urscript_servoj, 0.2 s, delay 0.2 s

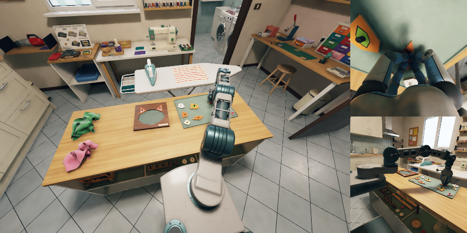R joints 29 0 73 33 -2 73 -19, 687 -344 32, 1 0 -100, 99 -15 1, 7, tips 0 -12 157, 13 0 157, 0 14 157, -13 0 157. Torso joints 566. Base. Camera 14 147 751, 61 -13 -78, -21 -98 0
servoj([0.5045, 0.0047, 1.2746, 0.5806, -0.0317, 1.2762, -0.3300])
rq_move(244)
set_thumb([0.000, -0.012, 0.157])
set_index([0.013, 0.000, 0.157])
set_middle([0.000, 0.014, 0.157])
set_ring([-0.013, 0.000, 0.157])
set_torso([0.566])
set_base([0.000, 0.000, 0.0000])

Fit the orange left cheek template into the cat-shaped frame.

servoj([0.4899, 0.0065, 1.1618, 0.6837, -0.0307, 1.2845, -0.2918])
rq_move(255)
set_thumb([0.000, -0.005, 0.154])
set_index([0.004, 0.000, 0.151])
set_middle([0.000, 0.003, 0.152])
set_ring([-0.002, 0.000, 0.152])
set_base([0.000, 0.000, -0.0003])
